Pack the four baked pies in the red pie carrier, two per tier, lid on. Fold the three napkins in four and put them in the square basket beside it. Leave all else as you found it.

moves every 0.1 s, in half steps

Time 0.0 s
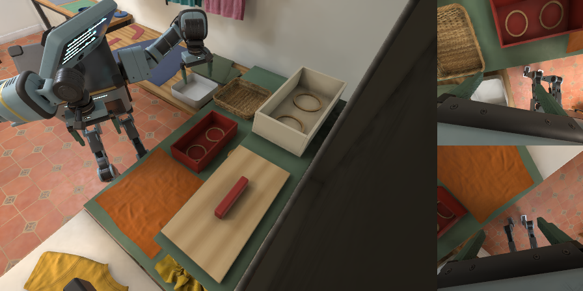C551 R401642372500600500412500452110e327605358 L479642462500600500413500452110e463610533

hold
B504502504
B513506515
B525511530
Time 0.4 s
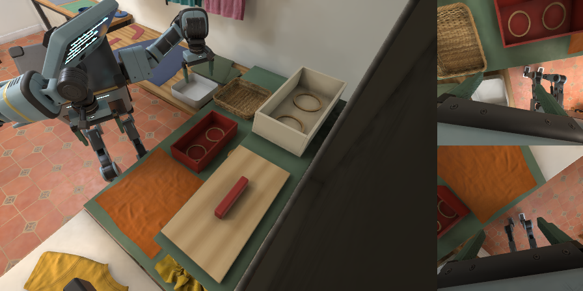C551 R407642372501600500414500449110e332605357 L482641464500600500414500449110e464610534

B536517544
B545522554
B552526562
B555527566
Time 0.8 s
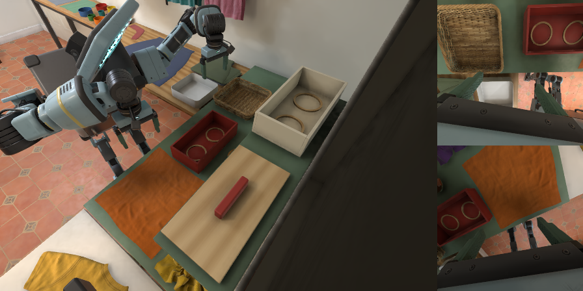C551 R442642373500600500424500435110e367605346 L501641476500600500424500435110e470610541

B554527566
B551526563
B545523556
B537518546
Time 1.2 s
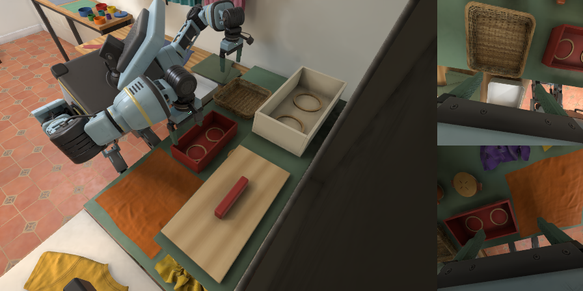C551 R480643380500600500437500422110e412605340 L519642492500600500437500422110e475610551

B527513532
B515507518
hold
hold
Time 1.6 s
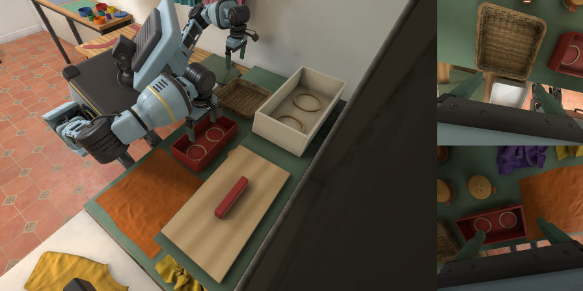C551 R489642383500600500441500419110e428605340 L522642497499600500441500419110e477610555

hold
hold
hold
hold
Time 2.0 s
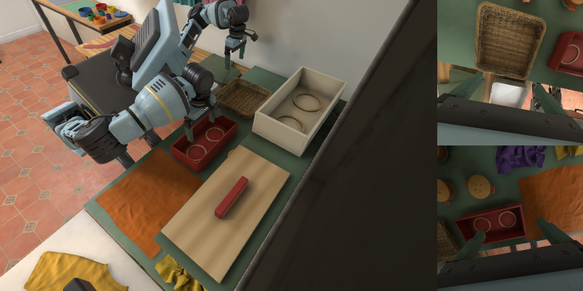C551 R488642383500600500441500420110e427605340 L522642497500600500441500419110e477610555

hold
R492488488497496494500
R486474475495494486500
R479458462491490478500
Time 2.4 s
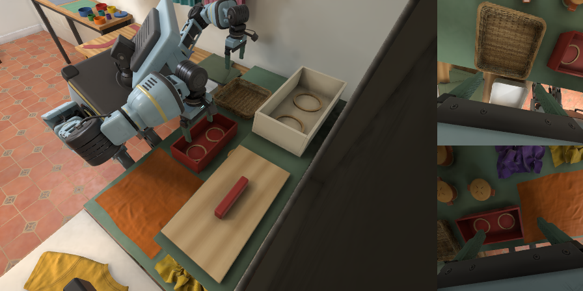C551 R486639380507600497443502418110e424604337 L522642497500600500441500419110e477610555

R474448451490488474500
R470442446487486471500
R470444446487486471500
R471442448489486470500
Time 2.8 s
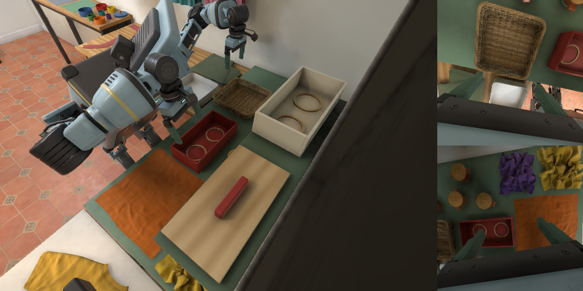C551 R480626368529595490453505412110e410600328 L522642497500600500441500419110e477610555

R471442448489486470500e428490463
R471440448488486473500e432498464
R470440449488486473500e446516462
R471440448487486471500e446524462
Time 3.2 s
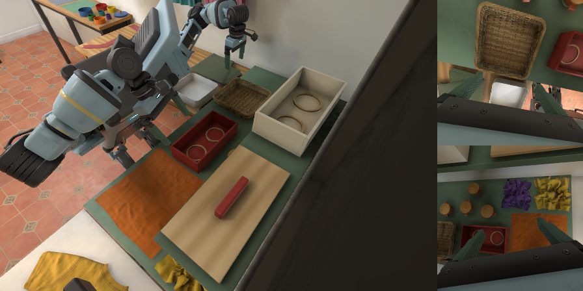C551 R473613357551585486465506407110e396601320 L522642497500600500441500419110e477610555

R471442448487486471500e441518468
R470440449487486471500e440520470
R468438450489486470500e452530471
R470440449490486471500e454532474
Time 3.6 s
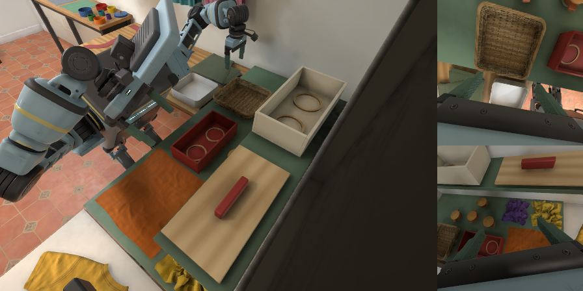C551 R466599346570570486476504403110e384606313 L522642497500600500441500419110e477610555

R471440451488486473500
R476452462490488477500
R481466474494492484500e478520488
R492482485498496491500e495512494
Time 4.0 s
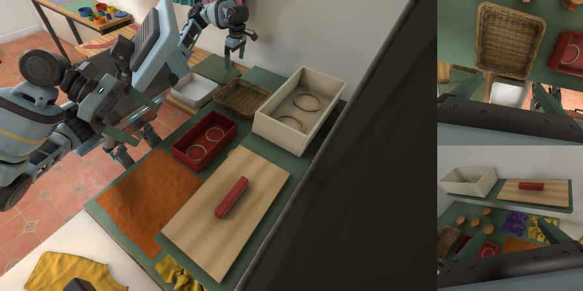C551 R461590338581558487484500401110e375611309 L522641497500600500441500419110e477610555

Re500506497
hold
hold
R499500501
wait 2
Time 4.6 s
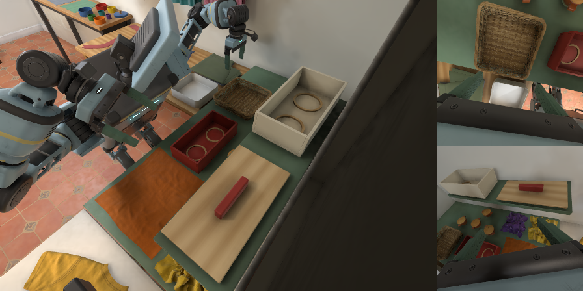C551 R461590338581557488484500401110e375612309 L522642497500600500441500419110e477610555

R499500501
hold
hold
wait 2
L503504500497498500500
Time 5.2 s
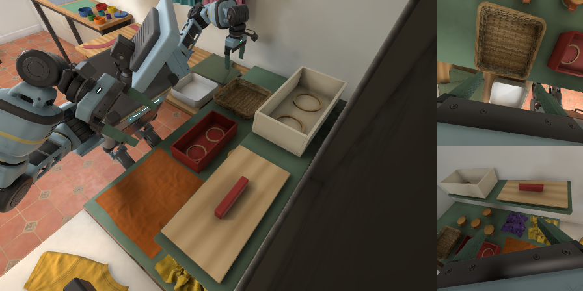C551 R461590338581557488484500401110e375612309 L522642497500600500441500419110e477610555

L508510500496496501500
L515516502493494501500e511526506
L520524501490492501500e517540509
L526532498489490502500e522550509
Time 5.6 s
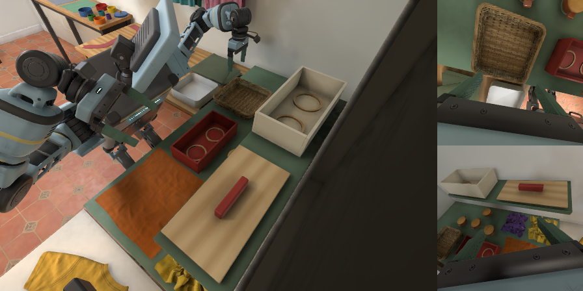C551 R461590338581557488484500401110e375612309 L525646497499600493445494417110e479616556

L531538493484490504500e527552505
L535544485484490504500e531556501
L538548473484490504500e540564496
L541552462486490505500e550570487
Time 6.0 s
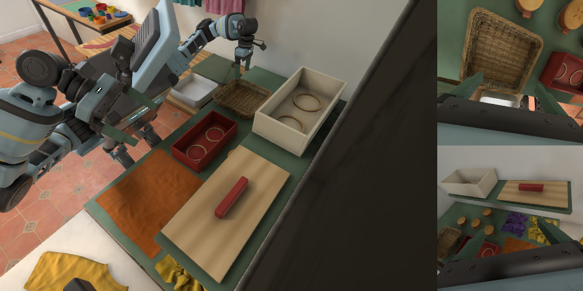C551 R461589338581557488485500401110e375612309 L533656493496598481452482414110e486628557

L542554451486492505500e553566478
L541554435488494505500e558562469
L540550423490496504500e563554456
L536546412493498501500e566548448
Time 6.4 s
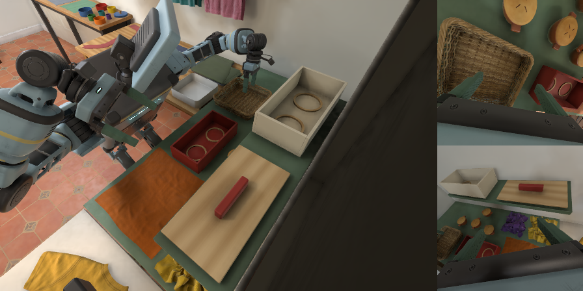C551 R461589338581557487484500401110e375612309 L542667478494596473457473414110e499642550

Re497498500 L533536402e565534438
L529528395500502497500e564520431
L525520391502504493500e563510421
L518514392505504490500e554498423
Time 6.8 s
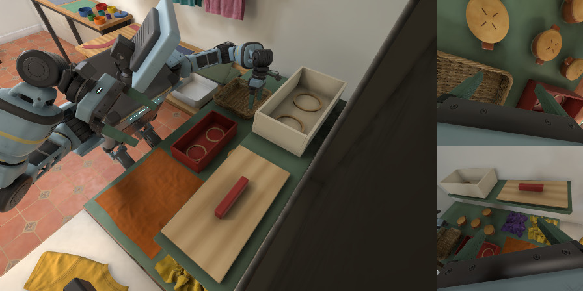C551 R461590338581557487484500401110e375612309 L548673454496597474454475415110e513648534

L514506397505504487500e549486420
L511496406508504485500e542476421
L508492414509504483500e533468426
L506490421508502482500e526466433
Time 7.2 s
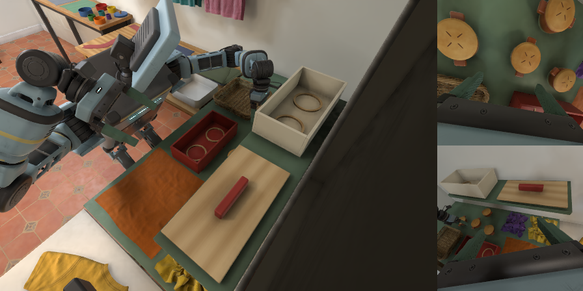C551 R461589338581557487484500401110e375612309 L550672434507598480449486415110e522643517

L506488432508502482500e520468439
L505486446506502483500e514468450
L505486455505502485500e509470459
L503488465505502487500e504478466
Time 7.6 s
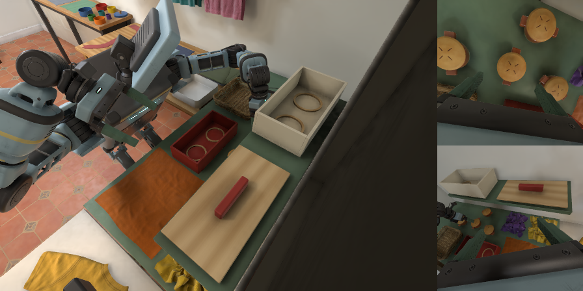C551 R461589338581557487484500401110e375612309 L551670422518597485447497415110e525636505

L502490476503500492500e502482476
L502496487503500494500e500488489
L502498496500500497500
hold
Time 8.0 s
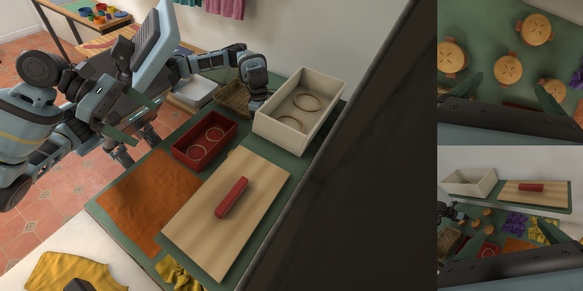C551 R461590338581557488484500401110e375612309 L551668420522597486447500415110e525633501

hold
hold
L504518499
L509538498
